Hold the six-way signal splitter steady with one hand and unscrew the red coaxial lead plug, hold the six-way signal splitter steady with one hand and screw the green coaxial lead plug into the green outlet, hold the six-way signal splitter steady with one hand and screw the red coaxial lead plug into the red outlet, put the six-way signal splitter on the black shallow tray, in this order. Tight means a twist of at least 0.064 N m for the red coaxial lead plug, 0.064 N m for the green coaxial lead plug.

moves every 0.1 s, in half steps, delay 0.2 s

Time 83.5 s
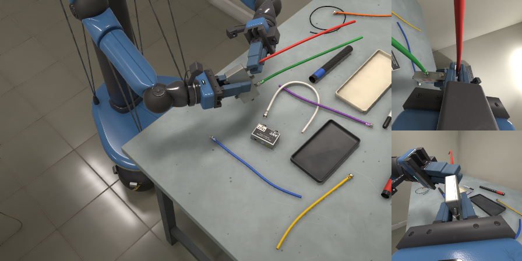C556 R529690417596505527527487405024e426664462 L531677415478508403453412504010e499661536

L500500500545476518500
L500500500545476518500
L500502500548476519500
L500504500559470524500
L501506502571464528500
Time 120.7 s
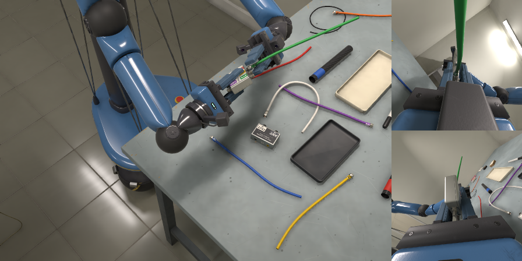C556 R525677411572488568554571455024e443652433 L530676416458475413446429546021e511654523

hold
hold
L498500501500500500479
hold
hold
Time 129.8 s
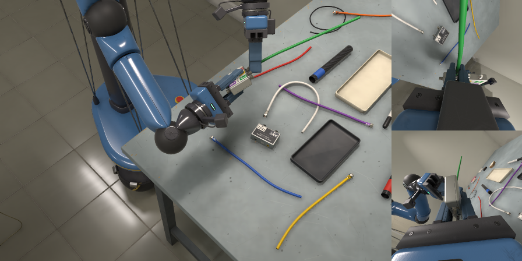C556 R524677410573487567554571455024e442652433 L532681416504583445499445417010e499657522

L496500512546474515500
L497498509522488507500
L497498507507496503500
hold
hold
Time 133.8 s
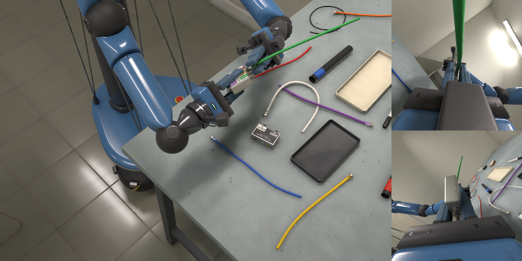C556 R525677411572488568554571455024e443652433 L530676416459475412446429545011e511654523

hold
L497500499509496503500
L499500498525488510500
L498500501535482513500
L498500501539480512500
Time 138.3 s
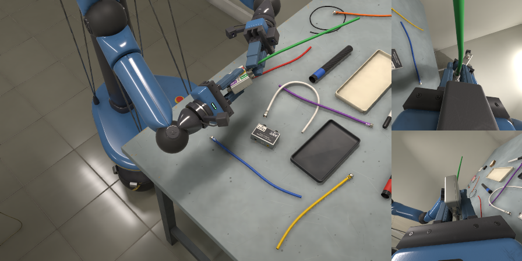C556 R525677411572488568554571455024e443652433 L531678415475502403450414511021e498662537

L497492502461520485500
L498494504476512489500
L498496501491504497500
hold
hold
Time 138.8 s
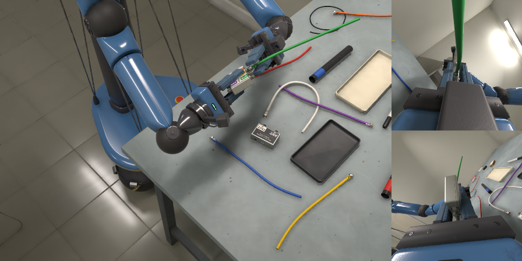C556 R525678411572488568554571455024e443652433 L531677416459476412446429545021e511654523

hold
hold
hold
L499500503500500500479
hold
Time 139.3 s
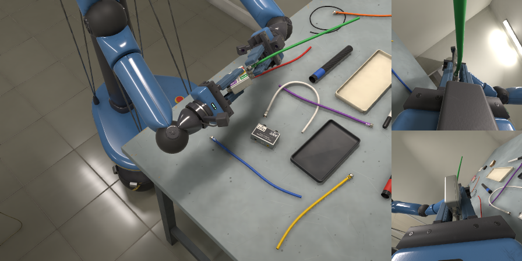C556 R525677411572488568554571455024e443652433 L530676416458475412446429546021e511654523

hold
L500498500
hold
hold
hold
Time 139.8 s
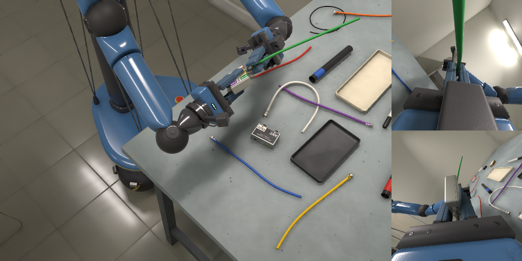C556 R525677411573488568554571455024e443652433 L530676416458475413446429546011e511654523

hold
L500500500508496502500
L499500498523488506500
L497498499532482512500
L498498501538480514500
L499500498542478516500
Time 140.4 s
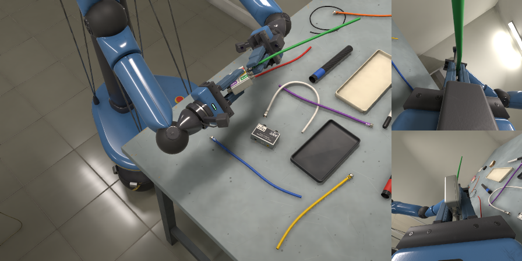C556 R525677410573488568554571455024e443652433 L531677415463482409446424537010e507657527

L501502497543478517500
L501502497543478517500
L501502497544476516500
L499502498544476516500
L499502498544478516500
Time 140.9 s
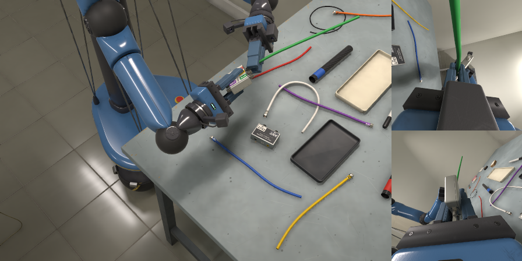C556 R524677411572487568555571456024e443652432 L531678415483517403455411492010e496662539

L501504497545476518500
L501506497555472521500
L502508499567466525500
L501510502575460527500
L501512504582454530500
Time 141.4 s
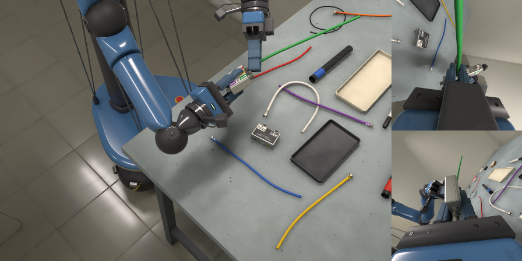C556 R524677410573487568555571455024e443652432 L532679416500559419477421443010e496661533

L498508508581456528500
L498504511566464524500
L496502512544476516500
L497500509522490507500
L497498507507498503500
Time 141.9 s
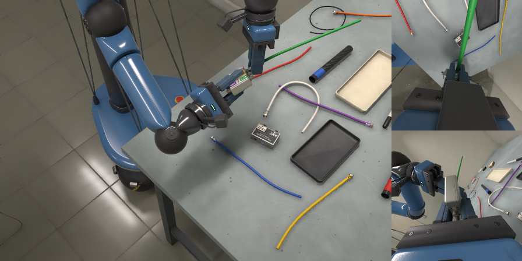C556 R525678410573488567554571454024e442652433 L532681418501598478522479405010e504644503

hold
L498500501
hold
hold
hold
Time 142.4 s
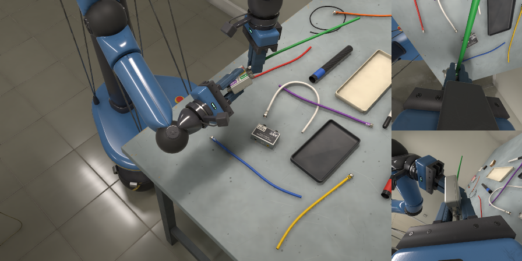C556 R525677411572488568554571455024e443652433 L532681419498599488528489405010e506640499

hold
L498500501500500500511
hold
L498500501
hold
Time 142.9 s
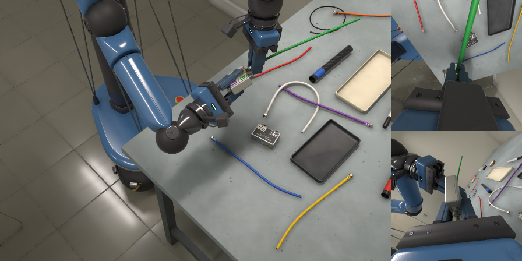C556 R525677411573488568554571455024e443652433 L532681419498599488528489405010e506640499

hold
L500498500487508494500
L501498497466518489500
L501500494443530482500
L502498492423542474500
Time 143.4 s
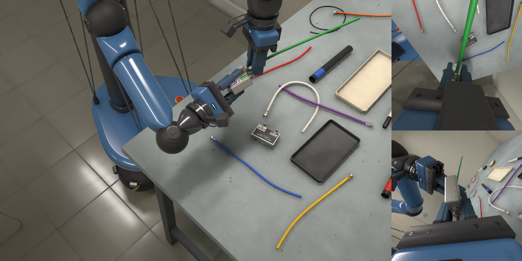C556 R525677411572488568554571455024e443652433 L532681418499599484525484404021e505642501

L500492493415544470500
L498490494419542472500
L498490494426538475500
L500492493438530479500
L499494496447526482500
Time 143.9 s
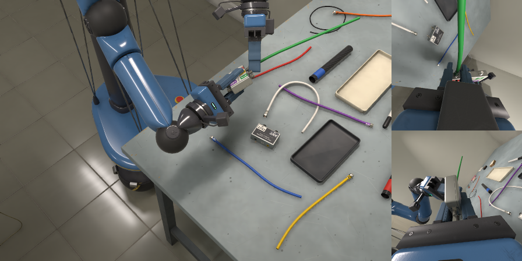C556 R525677411572488568554571455024e443652433 L532680416499561421479423440021e496661534

L499494498451524484500
L500494500454524485500
L497494499453524483500
L497492499453524483500
L498492501453524483500
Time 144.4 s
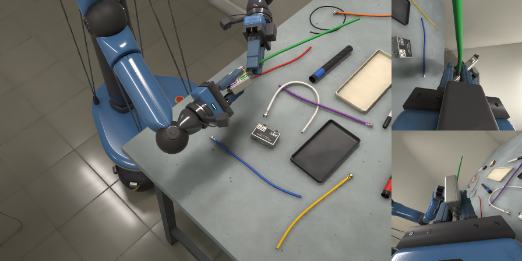C556 R525677411572488568554571455024e443652433 L531679415485522404457411486021e496662539

L497490499454524485500
L496492501457522485500
L497492502460520486500
L498494504475512490500
L499496503
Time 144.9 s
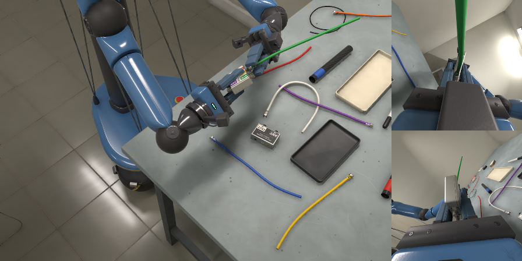C556 R525677411572488568554571455024e443652433 L530677415464484408447422534021e506657528

hold
hold
hold
hold
hold
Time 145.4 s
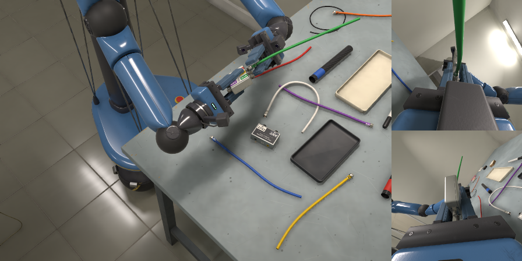C556 R525677411572488568554571455024e443652433 L530676416458475412446429546021e511654523

L500500500500500500479
hold
L498498501
hold
hold
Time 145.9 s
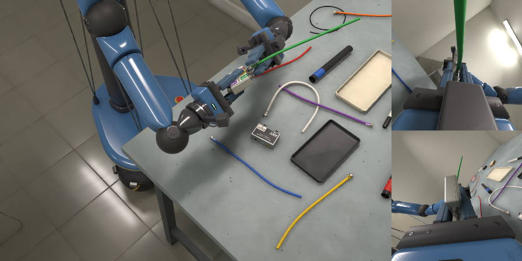C556 R525677411572488568554571455024e443652433 L530677416458475412446429545021e511654523

hold
L499500498509496503500
L499500498524488508500
L498500501534482511500
L497498502538480514500
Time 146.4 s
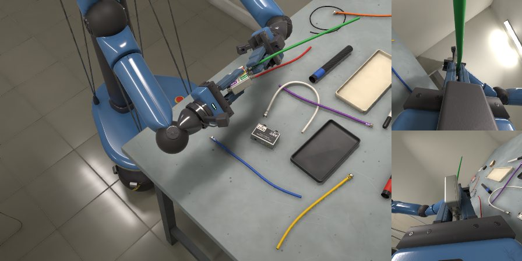C556 R525677410573488568554571455024e443652433 L530677416460478411447427543010e509655525

L498500501542478516500
L501502497544478516500
L501502497544478516500
L501502497544476516500
L501504497544476516500
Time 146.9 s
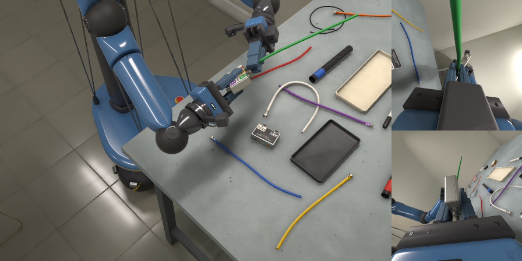C556 R524677411572487568555571456024e443652432 L531677416480510403452412501010e497662538

L501502497543478517500
L499504498545476518500
L500506500558470522500
L502508499569464524500
L503510501576460529500
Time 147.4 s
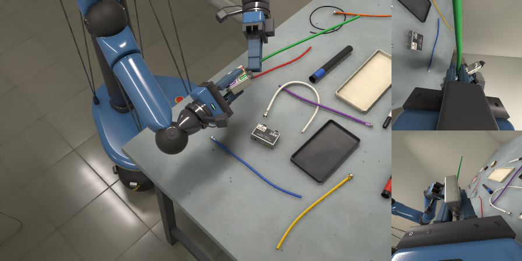C556 R524677410572487568555571456024e443652432 L532679416498550413471416453010e495662536

L501512504583454532500
L499508510581456528500
L496502512565466522500
L496500512540478514500
L498498508519490507500
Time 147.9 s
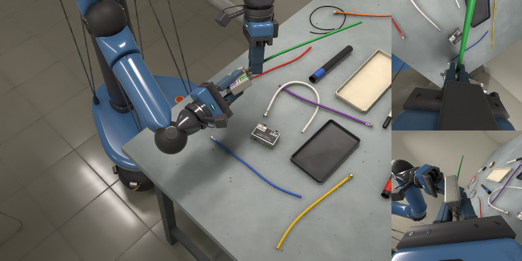C556 R525678410573488567554571454024e442652433 L532681417502595469516469406010e503647507

hold
hold
hold
L497500499
hold
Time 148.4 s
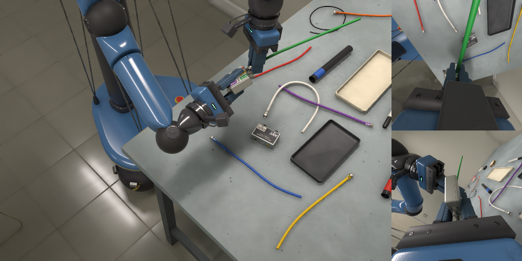C556 R525677411572488568554571455024e443652433 L532681419498599488528489405010e506640499

L497500499500500500511
hold
hold
hold
L500500500488506496500
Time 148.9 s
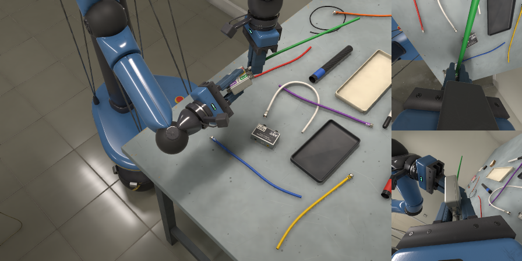C556 R525677411572488568554571455024e443652433 L532681419498599488528489405019e506640499

L501500497469518489500
L501500494446530480500
L502496492425540473500
L500494493416544471500
L498490494419542472500
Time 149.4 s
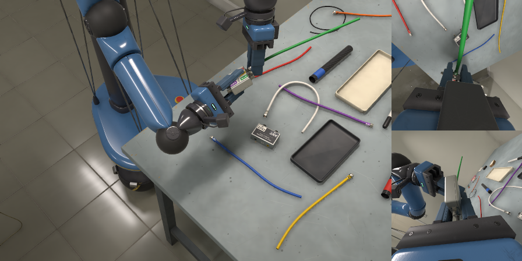C556 R525678410572488568554571455024e443652433 L532682417503594465513465407021e502649510

L498490494424540476500
L501492494436532480500
L502494496447524482500
L499494498453524483500
L497496499453524483500
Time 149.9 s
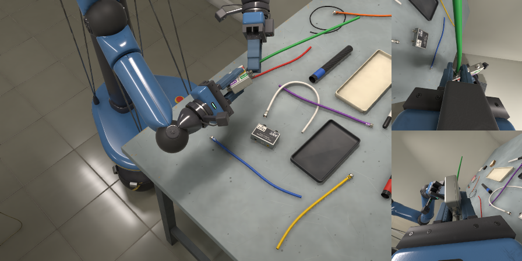C556 R525677411572488568554571455024e443652433 L532679416496547412470415456021e495662537

L497494499453524483500
L498492501453524483500
L498490501454524485500
L497490499454524485500
L497492499456524484500
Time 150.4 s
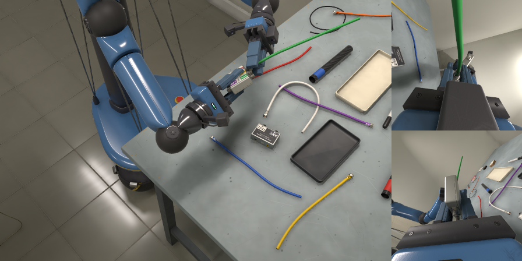C556 R525677411572488568554571455024e443652433 L531678415478507403451413505021e498662537

L497492502458520484500
L498492504473512492500
hold
hold
hold
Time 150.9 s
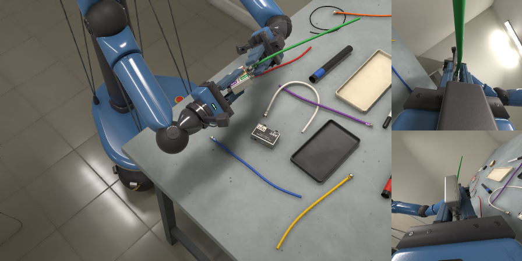C556 R525678411572488568554571455024e443652433 L531676416459475412446429545021e510654523

hold
hold
hold
hold
L500500500500500500479
